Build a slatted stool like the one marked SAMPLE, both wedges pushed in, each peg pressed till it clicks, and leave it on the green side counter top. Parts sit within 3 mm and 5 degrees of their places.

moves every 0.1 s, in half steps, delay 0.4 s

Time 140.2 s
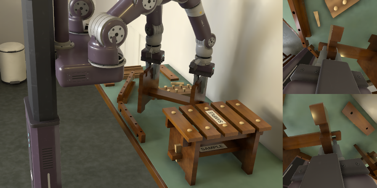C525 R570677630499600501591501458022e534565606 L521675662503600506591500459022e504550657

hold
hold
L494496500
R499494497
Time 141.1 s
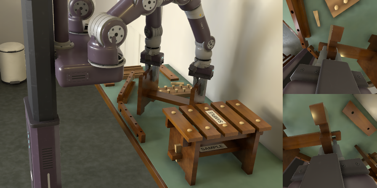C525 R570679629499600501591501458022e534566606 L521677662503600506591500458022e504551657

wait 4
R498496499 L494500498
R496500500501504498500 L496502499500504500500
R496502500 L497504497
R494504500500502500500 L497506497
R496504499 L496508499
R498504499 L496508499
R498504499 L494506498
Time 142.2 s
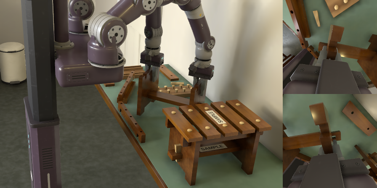C525 R570680630500600501590500457022e534566606 L521678662503600507591500457022e504552657

R498504499 L494506498
R499504497 L494506498
R499504497 L496506499
R498504499 L494508500
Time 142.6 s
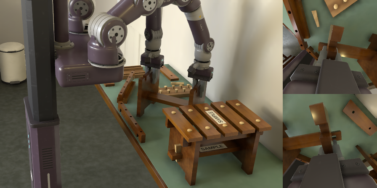C525 R570682630500600501590501456022e534568606 L521680661503600507590500457022e505554657

R496506499 L496508500
R498494499 L498494499
R499494497 L498494499
hold
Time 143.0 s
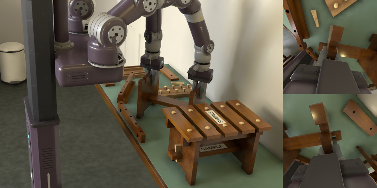C525 R570683630500600501590501456022e535569607 L521682661503600507590500457022e505557657

R499496497500500500500
hold
hold
hold
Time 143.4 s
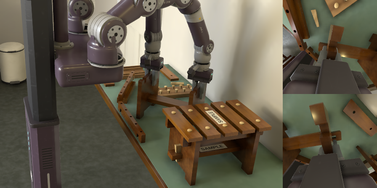C525 R570683630500600501590500456022e535569607 L521682661503600506590500457022e505557657

hold
hold
hold
hold
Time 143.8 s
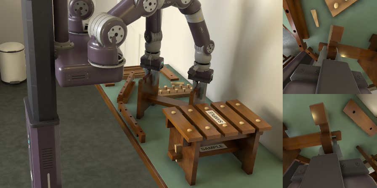C525 R570683630500600500590501456022e535569607 L521682661503600506590500457022e505557657

R496494499
R496490499 L496492499
R498488499 L496490499
R497494501 L496496499
R496500500 L496502499
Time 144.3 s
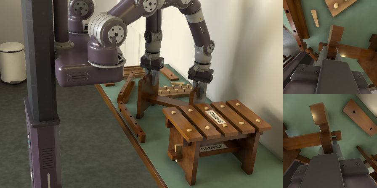C525 R570683630499600500590501456022e535569607 L521682661503600506590500457022e505557657

R496504499 L496506499
R498504499 L496506499
R498506499 L496506499
R498496499 L496496499
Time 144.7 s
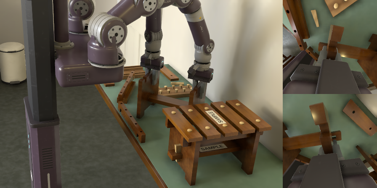C525 R570683630500600501590500456022e535569607 L521682661503600506590500457022e505556657

hold
hold
hold
hold
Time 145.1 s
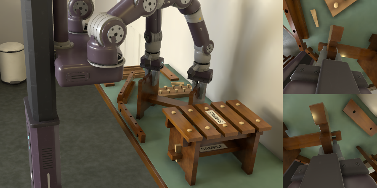C525 R570684630500600500590500456022e535570607 L521683661504600506590499457022e505557657

hold
hold
hold
hold
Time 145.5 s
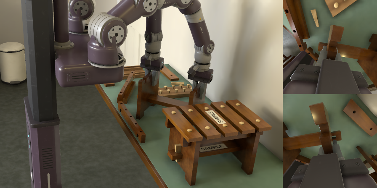C525 R570684630499600500590501456022e535569607 L521683661503600506590500457022e505557657

hold
hold
R498498499500500500514 L498500499500500500514
hold
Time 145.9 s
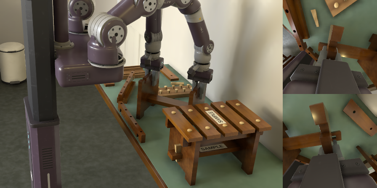C525 R570684630500600500590500456022e535569607 L521683661503600506590500457022e505557657

L496498499
hold
R496492499 L498494499
R496478499 L496480499
R498466499 L496466499
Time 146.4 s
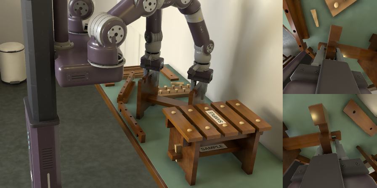C525 R570683630500600500590500456036e535570607 L521683661503600506590500457036e506557657

R498456499 L498456499
R497450497 L498450499
R498442499 L498446499
R498444499 L496448500
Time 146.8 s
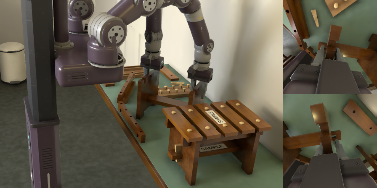C525 R570682630500600500590501456036e534568607 L521681661503600506590500457036e505555657

R498456499 L494460500
R498470499 L494474498
L496488499
hold
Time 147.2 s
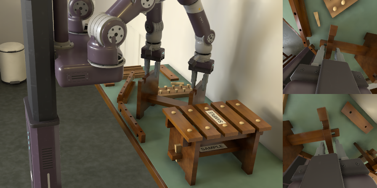C525 R569671630500600500590500456036e532560605 L521670661504600506590500457036e504545657

R498498499
hold
hold
hold
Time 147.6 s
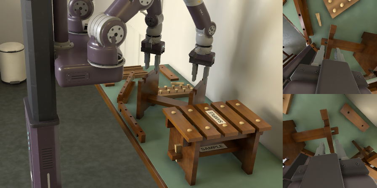C525 R569665630500600500590500456036e530556604 L521664661503600506590500457036e501539656

hold
L498498499
R500500500 L500498500
hold
hold
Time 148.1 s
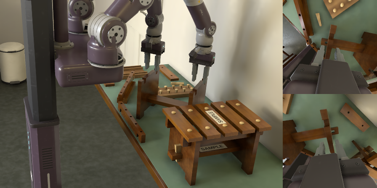C525 R569665630500600500590500456036e530556604 L521664661503600506590500457036e501539656

hold
R483494494 L499482497
R469488486501500498500 L499468497
R452480480 L496464499
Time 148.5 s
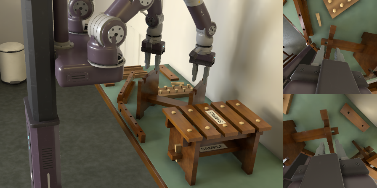C525 R570665630500600500590501456036e530556604 L521664661503600506590500457036e501539657

R438474477 L498468499
R438474477 L498482499
R444478479
R459484485
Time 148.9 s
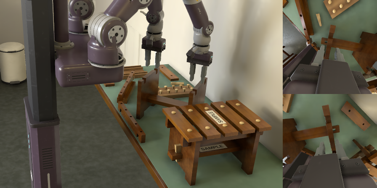C525 R566664628500600501590500456036e528553603 L521660661503600506590500457036e498537656

R472488490 L498498499
R483494494
R493496497499500502500
hold
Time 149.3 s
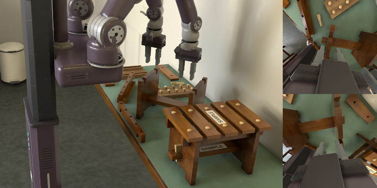C525 R553659624501600501590500456036e521544600 L521656661503600506590500457036e495534656

hold
hold
B502505500
B507513500
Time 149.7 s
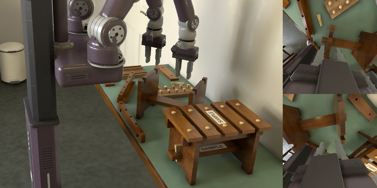C525 R551658623500600501590500456036e519542600 L521656661503600506590500457036e495534656

B512523500
B516532500
B520541500
B524547500
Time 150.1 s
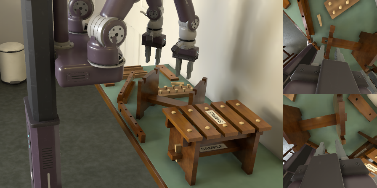C525 R551658624500600501590501456036e519542600 L521656662503600507590500457036e495534657

B527553500
B529557500
B530559500
B531560500
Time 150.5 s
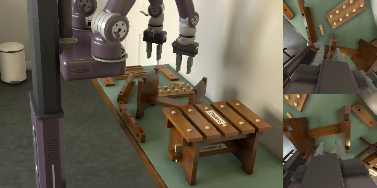C525 R553658641500600500590500456036e521542615 L523656679503600506590500457036e497534672

B530560500
B529558500
B527554500
B525549500
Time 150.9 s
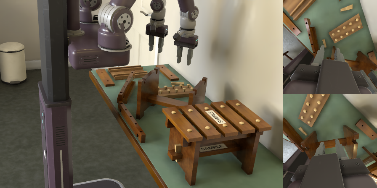C525 R557658668500600500590500456036e524542641 L527656707503600506590500457036e500534698

B521542500
B517534500
B513525500
B508516500
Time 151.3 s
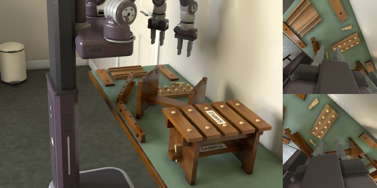C525 R560658696500600500590500456036e527542669 L530656734503600506590500457036e503534726

B504507500
hold
hold
hold
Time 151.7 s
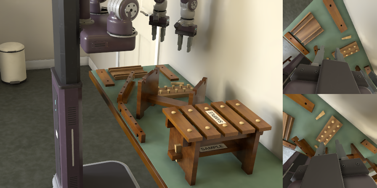C525 R561658711500600500590500456036e529542686 L532656749503600506590500457036e505534742

hold
hold
R497512507500510500497 L513496516505500493500
R495526513500520500500 L529494530509498486500
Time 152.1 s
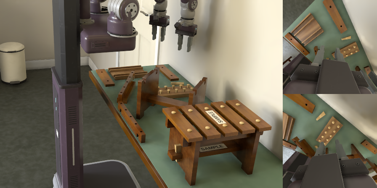C525 R562658711500600500590500456036e530542688 L532656749503600506590500457036e506534744

R493538519498526499500 L546490538510498478500
R492542521500530500500 L557486542510500474500
R493546525501534498500 L562482540507500470500
R492550527501536498500 L569478532500502466500
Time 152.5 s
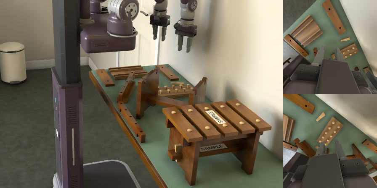C525 R561660712500600500588500452033e530543689 L534656752506599509590498457036e506534745

R491554529500538500500 L573474521492506463500
R491560531502542501500 L561474514486510469500
R491570537503550499500 L516486508474514490500
R491578541503556499500 L470500506467516513500
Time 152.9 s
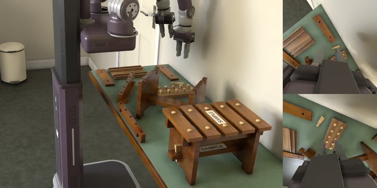C525 R560670717500600499574499433033e532550694 L546654760525596513589483457036e505534748

R492578540500556500500 L434510522477510532500
R492572538500552500500 L412516542493502542500
R492562533503546499500 L410514552504496540500
R490554528503540499500 L420508554513494535500
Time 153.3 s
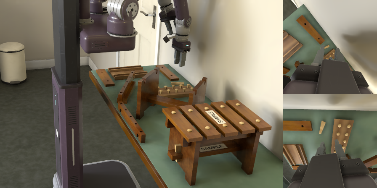C525 R559684725500600499547500412033e535562702 L554650763538593497582465454036e498537754

R492542521503530499500 L440502546514494526500
R494528515503520499500 L462498533512494519500
R499514508503512499500 L480498518508496512500
hold
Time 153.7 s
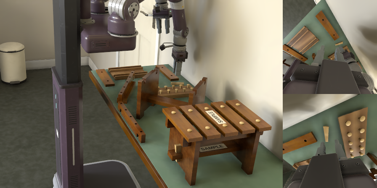C525 R557699733499600499512499401033e535578709 L538653773512599493588486454036e501534763

hold
hold
hold
hold
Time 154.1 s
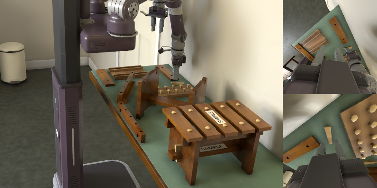C525 R557705736500600500498500400033e534586712 L531653779500600500590500457036e501534765

hold
hold
L500498496
hold
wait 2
